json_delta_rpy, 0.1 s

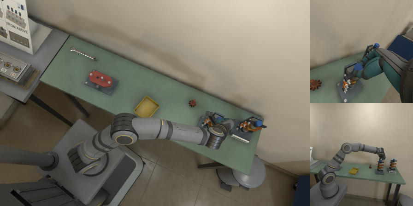R 529 -369 183, 35 31 -88, 67 -75 0, 11, tips 13 23 104, 13 55 105, 6 37 58. Base. Camera 138 -218 1084, 29 13 -95, 58 -81 6

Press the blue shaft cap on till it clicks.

{"arm": {"position": {"x": 0.0, "y": 0.0, "z": 1.0}, "grip": 0.00}}
